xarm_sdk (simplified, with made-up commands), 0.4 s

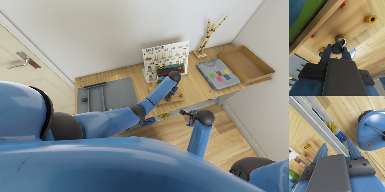R 360 -245 854, 25 -3 -97, -97 2 -25, 66. L 533 -78 837, 1 0 -100, -44 -90 -1, 37. Base. Camera 94 13 1558, 47 10 -88, 21 -98 0
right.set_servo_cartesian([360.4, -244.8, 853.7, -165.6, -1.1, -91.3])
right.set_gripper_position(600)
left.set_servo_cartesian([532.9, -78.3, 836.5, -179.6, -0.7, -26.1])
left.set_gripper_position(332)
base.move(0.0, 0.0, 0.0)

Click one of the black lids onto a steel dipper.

right.set_servo_cartesian([360.2, -244.5, 854.1, -165.6, -1.1, -91.3])
left.set_servo_cartesian([538.1, -94.9, 820.9, -179.8, 0.0, -25.9])
left.set_gripper_position(244)
base.move(0.0, 0.1, 0.0)
